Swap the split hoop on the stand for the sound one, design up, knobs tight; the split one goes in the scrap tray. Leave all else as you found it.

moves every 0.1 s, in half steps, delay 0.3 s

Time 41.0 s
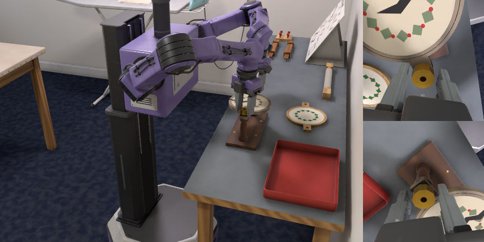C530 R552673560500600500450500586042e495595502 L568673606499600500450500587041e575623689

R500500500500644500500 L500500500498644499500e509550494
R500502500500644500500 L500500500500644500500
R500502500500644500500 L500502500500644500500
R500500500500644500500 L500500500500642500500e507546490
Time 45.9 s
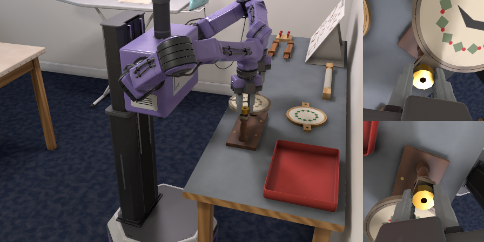C530 R552673560500600500402500481030e495597501 L568673606500600500402500482030e571612689

R490466486500534500500 L521462541500518500500
R484472477500544500500 L533472568500522500500
R479480471500548500500 L547490595500526500500
R475488466500550500500 L555512607502528501500
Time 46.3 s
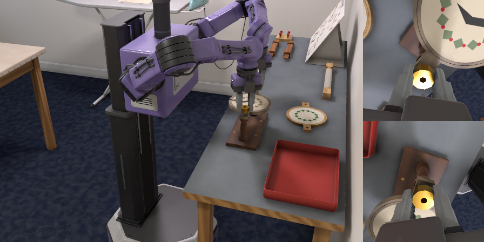C530 R551670559500600500401500490030e493596500 L569669608500600500401500487029e570612692

R473494465499550502500 L549548599502528501500
R474498463499552502500 L539584577503528499500e473572564
R475500462499552502500 L522614549503528499500
R475500462500552500500 L512626525501528498500
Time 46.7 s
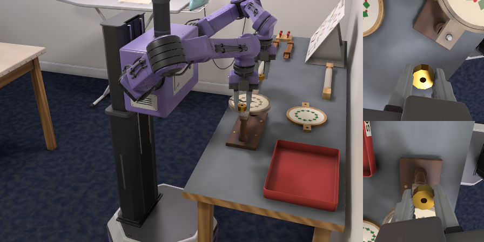C530 R547667554500600500402500517030e487596497 L577670623500600499400500502029e564619707

R474500460500550500500 L505622511500528500500
R473500462500550500500 L501608503498528499500
R473502462500550500500 L499590502500528500500
R475506466500550500500 L498574499498526499500
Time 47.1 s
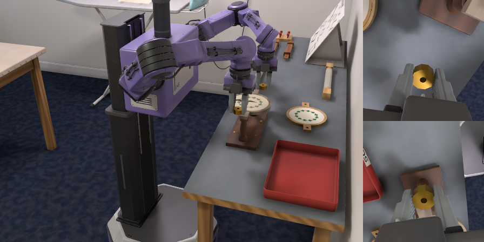C530 R543667547500600500411500545030e481597493 L581689630499600500401499517029e563629711

R476514467500550500500 L498556499501520498500
R480520469499550502500 L498538499
R480528472499552502500 L500522500
R484532477500552500500
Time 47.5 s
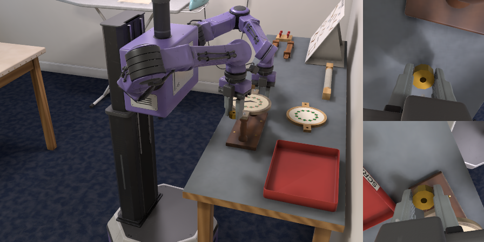C530 R539668542501600500427500569030e474600490 L581702630499600500405500531029e564634711

R488538482500552500500 L500502500
R490540486500550500500
R492542490500550500500
R494544494500550500500
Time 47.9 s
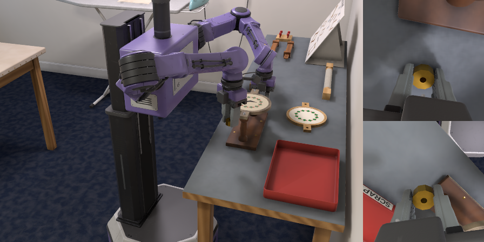C530 R536673537500600500450500587030e471603487 L581705630500600500406500533029e564634710

R496544495500550500500e507508497
R498544496500550500500
R498544499500550500500
R498544499500552500500
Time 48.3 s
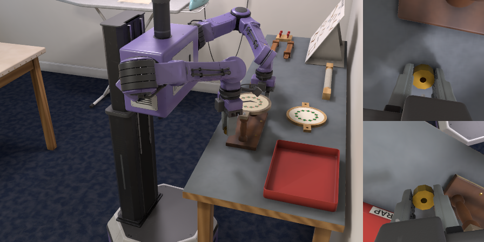C530 R535681536500600501477500597030e471605486 L581705630500600500406500533029e564634710

R500544500500552500500
R500544500498552499500
R499544502498550499500
R499544502500550500500
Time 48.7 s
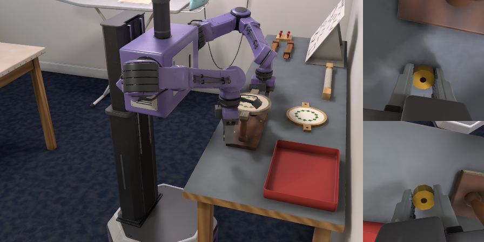C530 R535688536500600500506500600030e473607486 L581705630500600500406500533029e564634710

R500542500500550500500
R500544500500550500500
R500544500500552500500
R500544500500548500500
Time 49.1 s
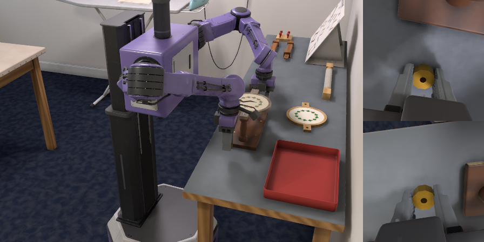C530 R535695536500600500534500594030e476609485 L581705630500600500406500533029e564634710

R500538500500536500500
R498530499500522500500
R498518499
R497510501
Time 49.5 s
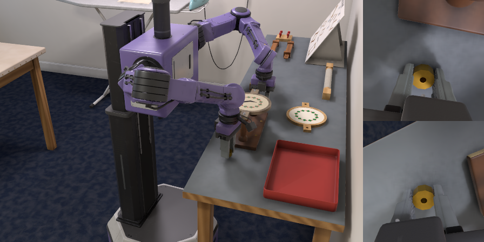C530 R535703536500600500558500582030e479612485 L581705630500600500406500533029e564634710

hold
hold
hold
hold
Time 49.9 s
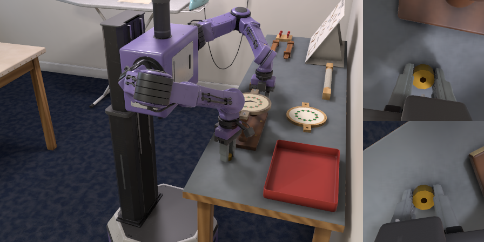C530 R535705536500600500561500579030e480613484 L581705630500600500406500533029e564634710

R500500500500500500522 L500500500500500500522
hold
hold
hold
hold
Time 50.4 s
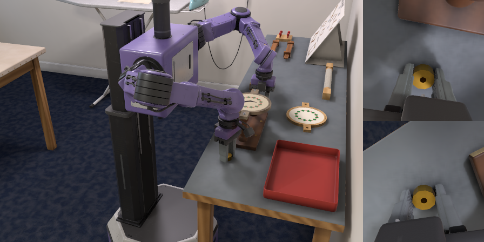C530 R535705536500600500561500579052e480613484 L581705630500600500406500533029e564634710

hold
R500490500 L500490500
R500472500 L500474500
R500448500500508500500 L503450499e493492510
R500430500500522500500 L510428500500498500500
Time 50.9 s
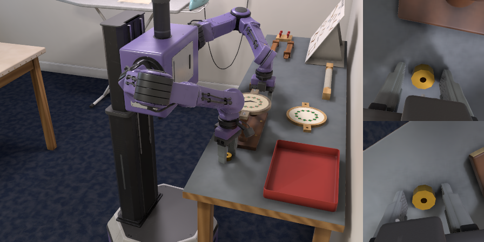C530 R535705536500600500561500579052e480613484 L581705630500600500406500533051e564634710

R500420500500536500500 L532418500500496500500
R500416500500544500500 L564422498500494500500
R500414500500548500500 L597438496500494500500
R500414500500550500500 L618462493499494502500
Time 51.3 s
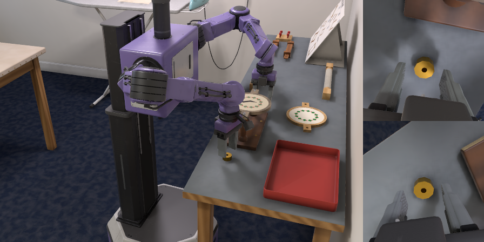C530 R535695536500600500568500573052e476610485 L582695630500600500405500533051e564632711

R502414501500550500500 L630482494500494500500e532494456
R502416504500550500500 L633494493500494500500e534502453
R508420513500548500500 L629504495501494498500
R518428527501548503500 L619510496498494499500
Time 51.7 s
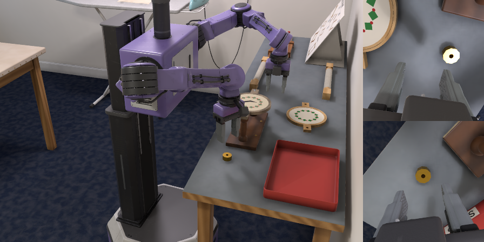C530 R535681536501600500586500552052e471607485 L599687629499600500404499529051e567628706

R530444542501548503500 L602520496499494497500
R540464556499550502500 L582532497499494497500
R544484566500550500500 L559540499501494498500
R547496570500550500500 L534542499501494498500
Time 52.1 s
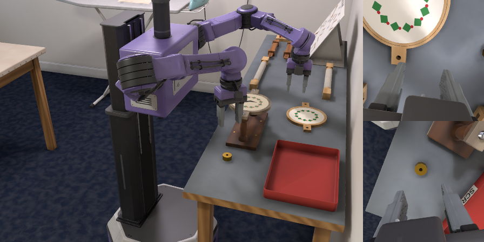C530 R538669539500600500597500526052e472602488 L619688628499600500403499526051e572629698

R547502570501548498500 L517534500500494500500
R546504567501548498500
R541504561501548498500 L502510501
R534504550501550498500
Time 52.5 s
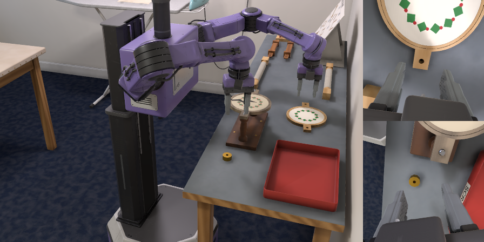C530 R545667550499600499600501498052e484597495 L626694628499600500403499523051e575631693

R522504535501542498500
R512502518
hold
R502500501
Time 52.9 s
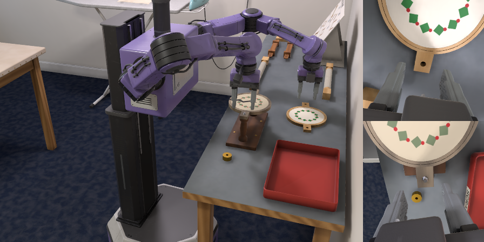C530 R551668559500600499596500471052e493595501 L627695628499600500402499522051e575631693

hold
hold
R500516500 L500514500
R500530500 L500530500
R498544499 L500544500501502498500
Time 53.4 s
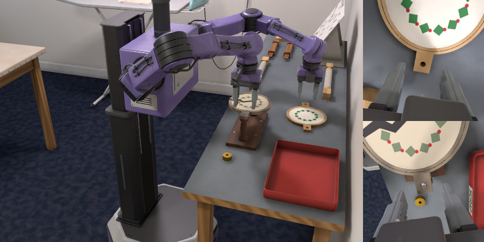C530 R552668560500600500594500467052e493595502 L627695628499600500402499522051e575631693

R500548500 L501546498e503526499
R500542500 L500540500e500522500
R500532500e510512500 L500532500498500499500
R500518500
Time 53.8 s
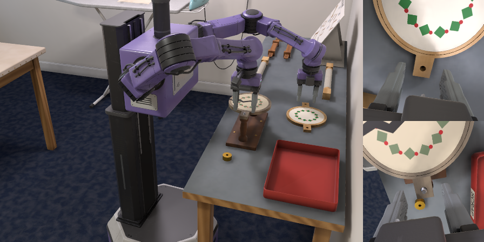C530 R552673560500600500594500467052e495597501 L627701628500600501403500523051e575633693

L500506500
hold
R498502499500500500460 L500500500500500500460
R500500500502500501460 L500500500500500500460
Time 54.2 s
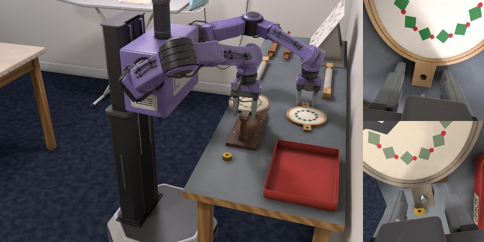C530 R552677560500600500594500467052e496598501 L627705628500600500403500522051e576635693

R500500500502500501460 L500500500500500500460
hold
R500500500500500500500 L500498500
R500494500 L500492500
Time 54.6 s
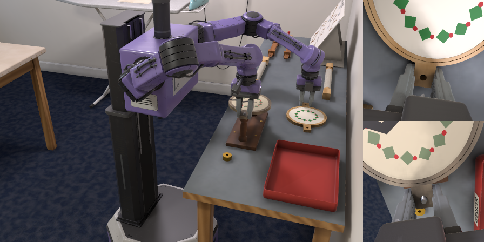C530 R552678560500600500594500467027e496598501 L627705628500600500403500522027e575635693

R500486500 L500484500
R500480500 L500476500
R498478499 L500472500
R498476499 L498466499e498492503
R500474500 L500460500e499490502
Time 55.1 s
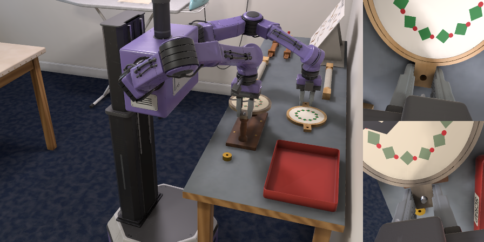C530 R552677560500600500594500467027e496598501 L627704628500600500403500523027e575634693

R500470500 L500448500e498488503
R499470502 L500438500
R499476502 L498438499
L498446499
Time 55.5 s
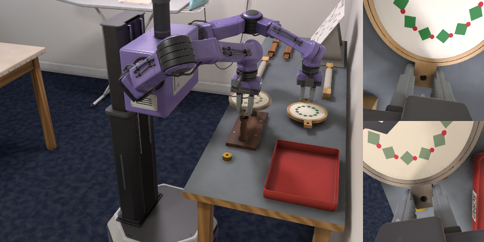C530 R552673559500600500594500467027e495596501 L627698628500600500403500523027e575632693

L500466500
hold
hold
hold
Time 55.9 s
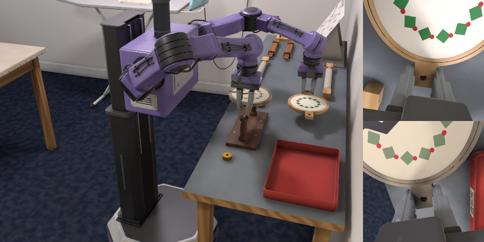C530 R552669560500600500594500467027e494595502 L627689628500600500403500522027e575629694

hold
R507498483
R516498462
R528494437
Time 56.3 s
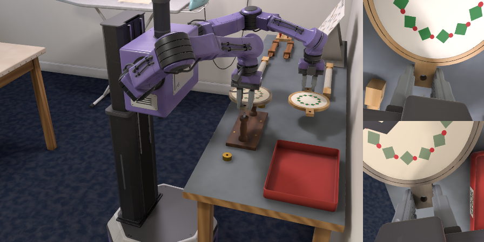C530 R552669560500600500594500467027e494595502 L627688628500600500403500522027e575629693

R539494418
R548490400
R553492386
R557494377
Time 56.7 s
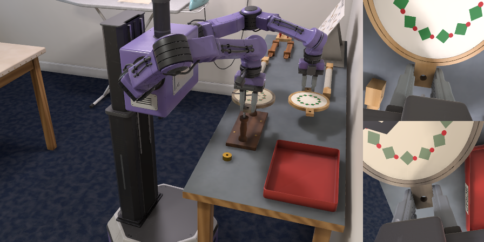C530 R555668552500600500594500467027e492596499 L627688628500600500403500522027e575629693

R558502375
R558516375
R556532378
R555546380
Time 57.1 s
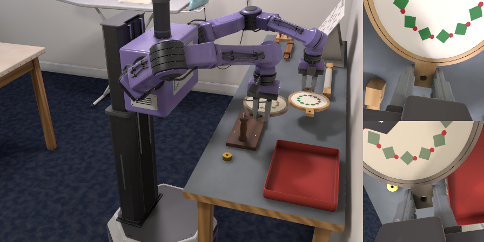C530 R564668533500600501594501467027e490599496 L627688628500600500403500522027e575629693

R554558384
R552566388
R550570394
R547570402
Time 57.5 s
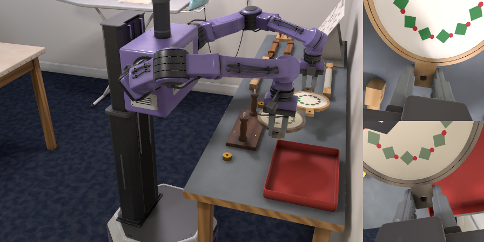C530 R573674513499600501594501467027e493604494 L627688628500600500403500522027e575629693

R543566411
R537556424
R531548436
R524536451
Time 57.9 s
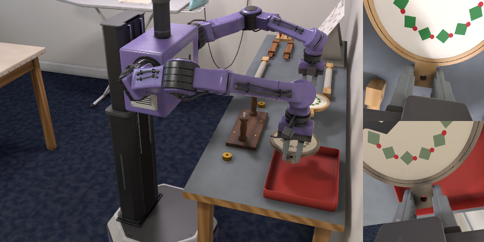C530 R581685496499600501594501467027e499612494 L627688628500600500403500522027e575629693

R519528462498498499500
R513516477
R507508490
hold
